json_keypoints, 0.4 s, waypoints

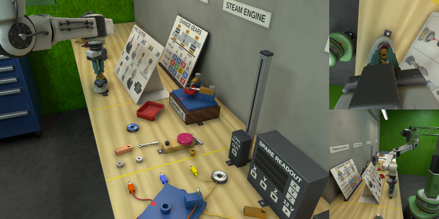R 603 586 79, 0 0 -100, 87 50 0, 24. Base. Camera 477 -788 683, 29 79 -54, 94 -34 0
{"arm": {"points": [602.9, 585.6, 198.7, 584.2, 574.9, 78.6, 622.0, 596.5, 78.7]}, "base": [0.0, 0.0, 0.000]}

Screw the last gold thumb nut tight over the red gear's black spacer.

{"arm": {"points": [603.2, 586.1, 198.3, 574.8, 579.6, 78.3, 631.9, 592.3, 78.4]}}
